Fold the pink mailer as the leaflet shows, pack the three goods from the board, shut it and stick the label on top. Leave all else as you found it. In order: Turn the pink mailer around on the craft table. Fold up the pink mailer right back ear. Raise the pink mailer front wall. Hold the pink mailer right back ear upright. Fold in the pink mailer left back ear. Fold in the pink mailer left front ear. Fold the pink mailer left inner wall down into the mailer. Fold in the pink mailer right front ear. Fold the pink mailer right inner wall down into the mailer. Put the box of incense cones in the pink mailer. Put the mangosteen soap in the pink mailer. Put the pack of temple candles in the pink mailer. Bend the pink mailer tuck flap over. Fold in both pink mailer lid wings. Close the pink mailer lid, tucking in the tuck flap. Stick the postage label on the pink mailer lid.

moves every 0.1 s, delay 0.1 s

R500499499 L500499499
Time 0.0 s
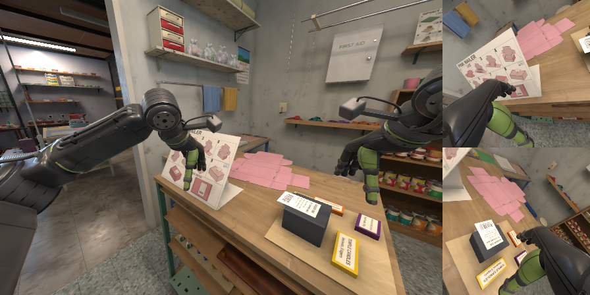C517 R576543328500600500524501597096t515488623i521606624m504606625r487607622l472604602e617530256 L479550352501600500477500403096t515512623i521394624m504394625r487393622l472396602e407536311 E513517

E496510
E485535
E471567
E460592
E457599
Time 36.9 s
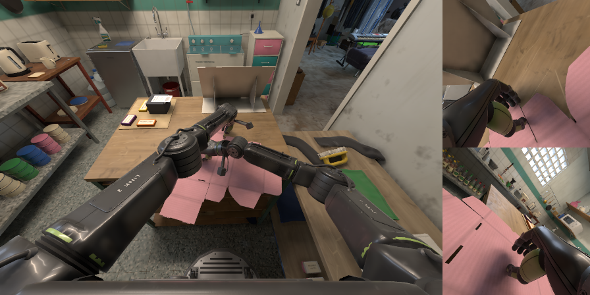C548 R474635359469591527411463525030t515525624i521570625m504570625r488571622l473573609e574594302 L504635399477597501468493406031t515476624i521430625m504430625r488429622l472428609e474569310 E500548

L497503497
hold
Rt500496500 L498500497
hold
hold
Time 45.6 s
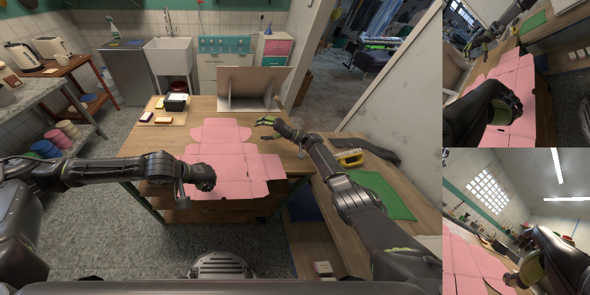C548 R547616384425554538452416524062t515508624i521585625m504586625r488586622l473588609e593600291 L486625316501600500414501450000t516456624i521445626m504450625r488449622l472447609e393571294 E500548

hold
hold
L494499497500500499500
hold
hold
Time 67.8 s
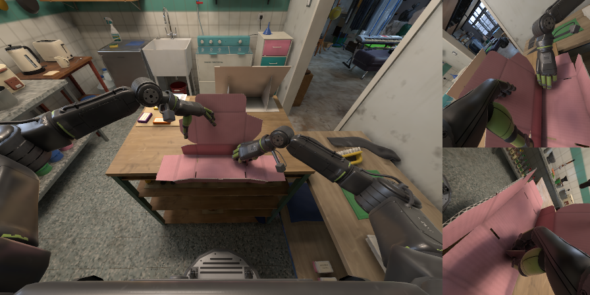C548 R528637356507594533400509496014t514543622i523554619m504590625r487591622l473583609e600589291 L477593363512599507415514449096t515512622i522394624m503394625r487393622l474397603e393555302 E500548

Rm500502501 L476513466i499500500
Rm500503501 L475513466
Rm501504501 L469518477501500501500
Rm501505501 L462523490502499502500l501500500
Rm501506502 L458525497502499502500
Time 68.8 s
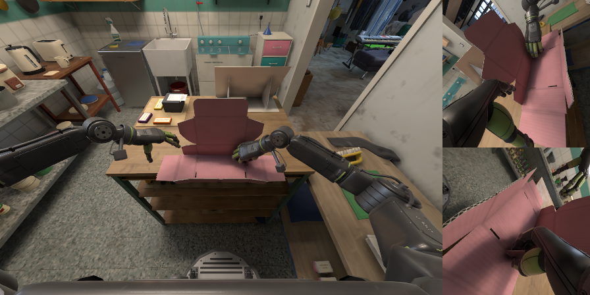C547 R529637357507594534400509496014t514543622i523554619m504590625r487591622l473583609e600590292 L439613350510599512420515443096t515512622i521394624m504394625r487393622l472395602e372561273 E500548

L483522528498494498500
L496521532498496499500
L507518529499497500500
L515516524
L522512514500499502500
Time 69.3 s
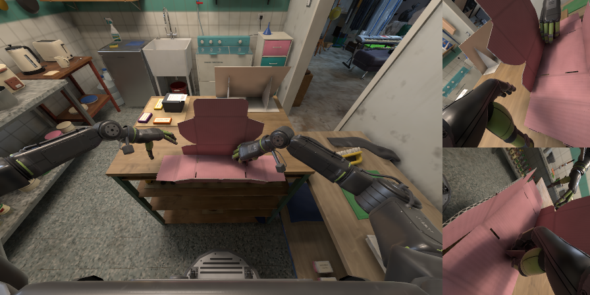C548 R529637356507594534400509496014t514543622i523554619m504590625r487591622l473583609e600590291 L434623363512599510425516436096t515512622i521394624m504394625r487393622l472395602e376565280 E500548

L526507505
L519503491500502501500
L510502479499506500500e493496491
L505501476499507500500e491495488
L508500477500507500500e493497490
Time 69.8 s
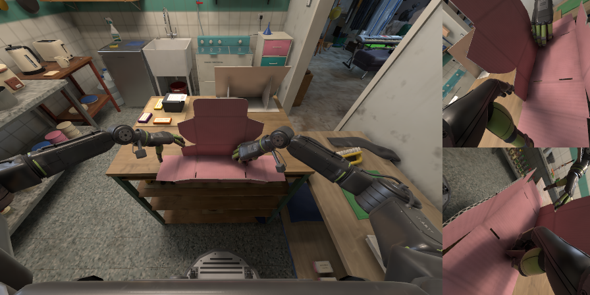C548 R529637356507594534400509496014t514543622i523554619m504590625r487591622l473583609e600590291 L443627360511599509422514439096t515512622i521394624m504394625r487393622l472395602e379566283 E500548

L514501479500508500500
L518501481499509500500
L522500486499508500500
L525500492i502501500
L529501496500499500500t500500501i502500500
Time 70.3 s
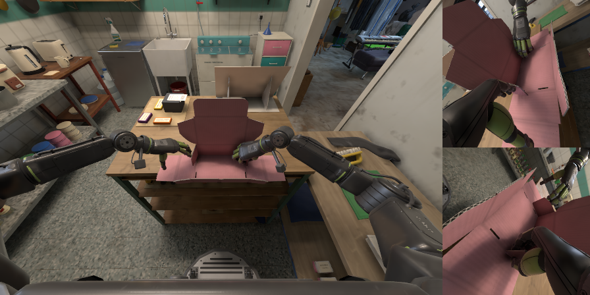C547 R529637357507594534400509496014t514543622i523554619m504590625r487591622l473583609e600590291 L452627349512599508414514450096t515512622i519396624m504394625r487393622l472395602e377566281 E500548

L532501496499494500500
L534502495499490500500i504494499
L530501498500486501500i501498500m501497500
L527501501500481500500i499500500
L524500506500476500500
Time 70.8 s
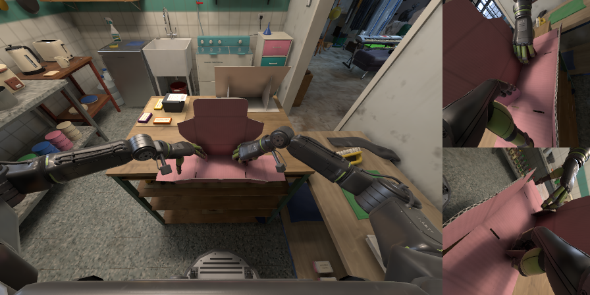C547 R529637357507594534400509496014t514543622i523554619m504590625r487591622l473583609e600590291 L468627346510599509425513435096t515512623i523394624m504395626r487393622l472395602e381567287 E500548

L521500509500474500500m500498499
L517499509501475499500e521518515
L506498505502491498500m500500499
L493497499503511497500m500501500
L483496495503522497500
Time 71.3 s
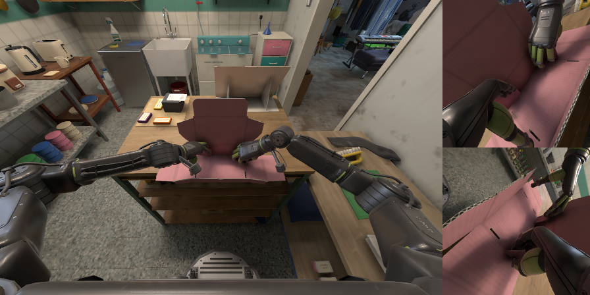C548 R528637356507594534400508496014t514543622i523554619m504590625r487591622l473583609e600590291 L475626348509599514448516416096t515512623i521394624m504393625r488394622l472395602e389576293 E500548

L479495494503524497500r500498499
L479495496503522497500
L481496496502518497500r500498499
L483497495502515496500
L483496493503514494500
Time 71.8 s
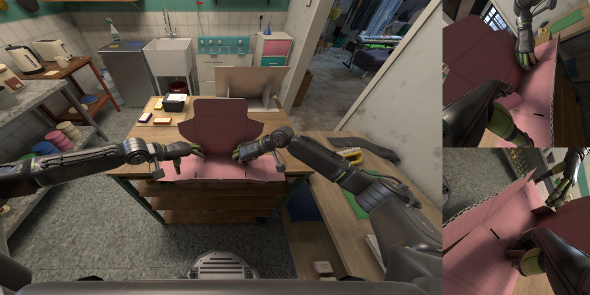C547 R529637357507594534400509496014t514543622i523554619m504590625r487591622l473583609e600590291 L465623344520597514421524443096t515512623i521394624m504394625r487393621l472395602e378565283 E500548

L483495490504513492500r500501500
L484495487504512491500e487514470
L487496481504512488500e489520467
L491498474505513486500
L499501470504511486500
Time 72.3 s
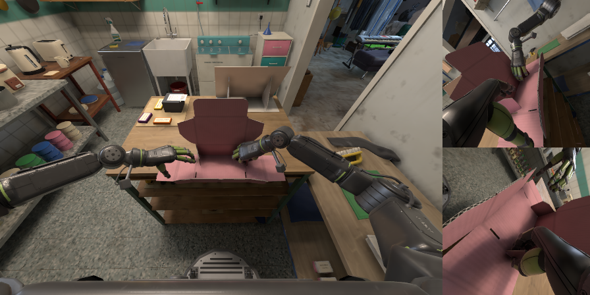C547 R529637357507594534400509496014t514543622i523554619m504590625r487591622l473583609e600590291 L457621335540591515416542465096t515512623i521394624m504394625r487393621l472395602e372568270 E500548

L506504469502509487500
L507503480501505491500
hold
hold
hold
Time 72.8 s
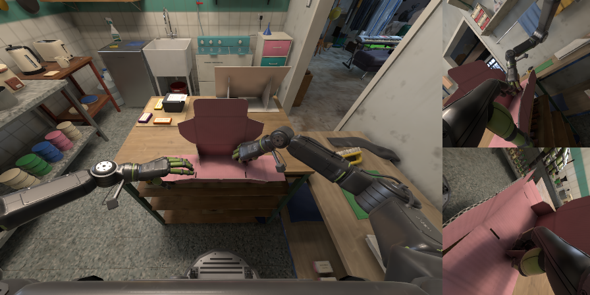C547 R529637357507594534400509496014t514543622i523554619m504590625r487591622l473583609e600590292 L459621324555583514421556475096t515512623i521394624m504394625r487393621l472395602e369572260 E500548

hold
hold
L500501503
L500502504
L501502504
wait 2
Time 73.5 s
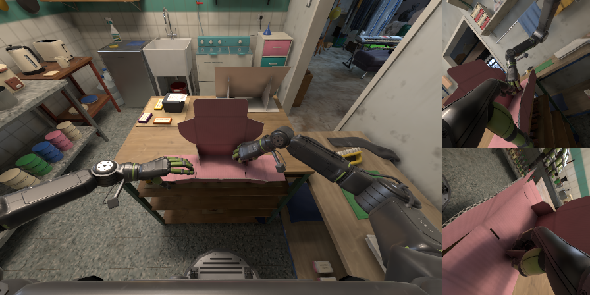C547 R529637357507594534400509496014t514543622i523554619m504590625r487591622l473583609e600590292 L459622325555583514421556475096t515512623i521394624m504394625r487393621l472395602e370572261 E500548

hold
L509505507499501500500
L517509512
L520510513499501499500
L518509513499501499500
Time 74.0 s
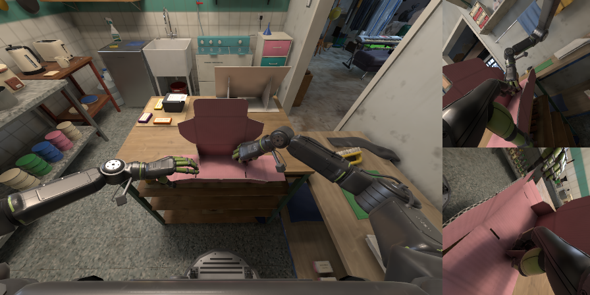C547 R529637357507594534400509496014t514543622i523554619m504590625r487591622l473583609e600590292 L464624327555583513421556476096t515512623i521394624m504394625r487393621l472395602e372576264 E500548

L510504516499502500500
L502497519499503501500
L500495521499504501500
L502496522499504502500
L506497522499504502500
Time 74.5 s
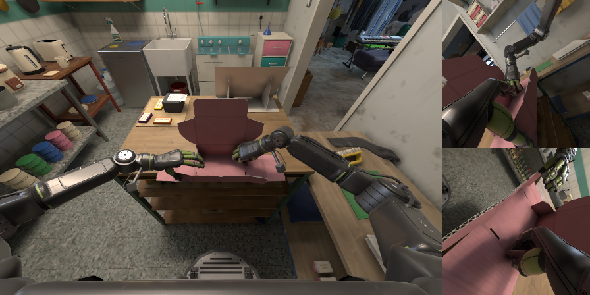C547 R529637357507594534400509496014t514543622i523554619m504590625r487591622l473583609e600590292 L467625334556583508420556479096t515512623i521394624m504394625r487393621l472395602e377580273 E500548

L509497520499505501500
L512497518499505501500
L515497515499505501500
L517497511499506501500t498498500
L519496508498506501500
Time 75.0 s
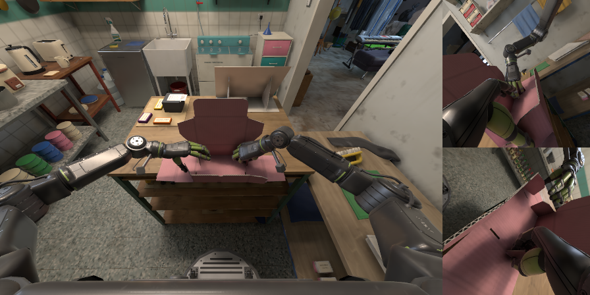C547 R529637357507594534400509496014t514543622i523554619m504590625r487591622l473583609e600590291 L473623343554584501417554486096t516514622i521394624m504394625r487393621l472395602e384582283 E500548

L521496505498505501500
L521497501498505500500t498497500
L521498498499504500500
L521500495499504500500t499497501
L520501492499504499500t500496501
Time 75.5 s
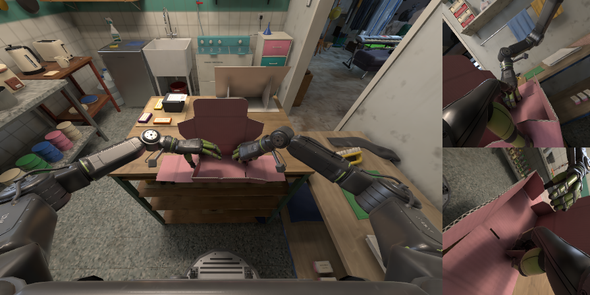C548 R529637356507594534400509496014t514543622i523554619m504590625r487591622l473583609e600590291 L484621343553584494415553492096t514511622i521394624m504394625r487393621l472395602e391583291 E500548

L518502490498503499500t500495502
L516504488498502499500t500496501
L512503488499502498500e501502500
L505491497500501497500t501499500
L497476510501499496500
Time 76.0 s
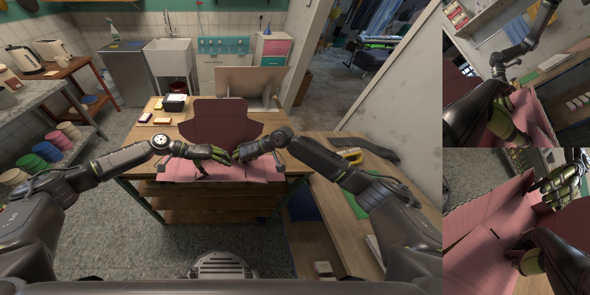C547 R529637356507594534400509496014t514543622i523554619m504590625r487591622l473583609e600590291 L493621336555583489416555496096t514508623i521394624m504394625r487393621l472395602e394585293 E500548

L492469514502498495500t502500500
L487471513502497495500
L479477510502495495500t501502500
L469482506503494495500t500503500e478493480
L459488501503493494500t500503500
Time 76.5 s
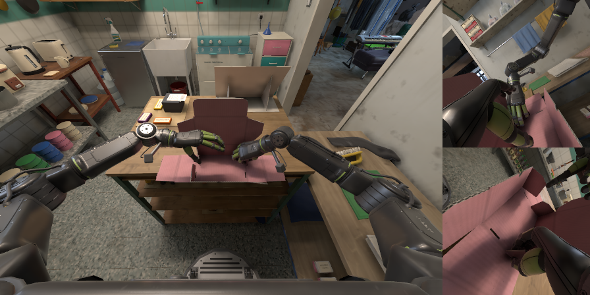C548 R528637356507594534400509496014t514543622i523554619m504590625r487591622l473583609e600590291 L485606342562578497422562493096t515509623i521394624m504394625r487393621l472395602e389581290 E500548

L451492499503492494500t500502500
L449498498503493495500e479506461
L450503499503494495500e486513462
L452511500503495494500e493518467
L453517501502496493500e499521473
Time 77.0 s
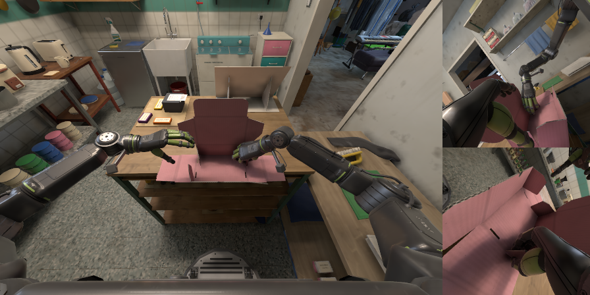C547 R529637357507594534400509496014t514543622i523554619m504590625r487591622l473583609e600590292 L459603340570571511430571488096t515512623i521394624m504394625r487393621l472395602e377583272 E500548

L454524503501498493500e506525480
L456529503501500494500e514530488
L457533503501500493500e519532495
L461532503500500493500e518525502
L476521502e511513504
